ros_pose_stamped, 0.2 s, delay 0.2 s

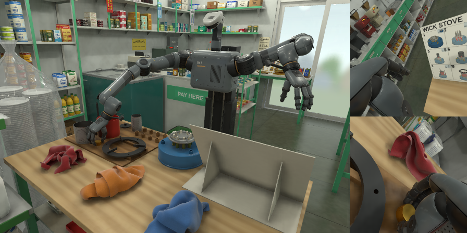R 732 -347 29, -4 -15 -99, 98 -18 -1, 30, tips 16 23 124, 26 70 125, 6 70 125, -13 41 67. L 399 522 332, 0 0 -100, -70 -71 0, 96, tips 17 13 122, 29 -106 123, 6 -107 125, -18 -107 121. Camera 1417 636 579, -78 -53 -33, -57 82 2
right_pose: {position: {x: 0.7323, y: -0.3468, z: 0.0286}, orientation: {x: 0.767, y: 0.637, z: -0.062, w: 0.047}}
right_gripper: {position: 0.0303}
right_thumb: {thumb_x: 0.0164, thumb_y: 0.0230, thumb_z: 0.1240}
right_index: {index_x: 0.0256, index_y: 0.0701, index_z: 0.1246}
right_middle: {middle_x: 0.0056, middle_y: 0.0695, middle_z: 0.1246}
right_ring: {ring_x: -0.0131, ring_y: 0.0405, ring_z: 0.0667}
left_pose: {position: {x: 0.3989, y: 0.5220, z: 0.3324}, orientation: {x: -0.925, y: 0.380, z: 0.000, w: 0.002}}
left_gripper: {position: 0.0960}
left_thumb: {thumb_x: 0.0168, thumb_y: 0.0126, thumb_z: 0.1220}
left_index: {index_x: 0.0291, index_y: -0.1060, index_z: 0.1235}
left_middle: {middle_x: 0.0056, middle_y: -0.1069, middle_z: 0.1246}
left_ring: {ring_x: -0.0180, ring_y: -0.1070, ring_z: 0.1210}

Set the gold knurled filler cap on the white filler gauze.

right_pose: {position: {x: 0.7321, y: -0.3466, z: 0.0273}, orientation: {x: 0.767, y: 0.637, z: -0.062, w: 0.047}}
right_gripper: {position: 0.0134}
right_thumb: {thumb_x: 0.0169, thumb_y: 0.0336, thumb_z: 0.1211}
right_index: {index_x: 0.0255, index_y: 0.0660, index_z: 0.1237}
right_middle: {middle_x: 0.0056, middle_y: 0.0655, middle_z: 0.1229}
right_ring: {ring_x: -0.0131, ring_y: 0.0405, ring_z: 0.0637}
left_pose: {position: {x: 0.3989, y: 0.5223, z: 0.3323}, orientation: {x: -0.925, y: 0.380, z: 0.000, w: 0.002}}
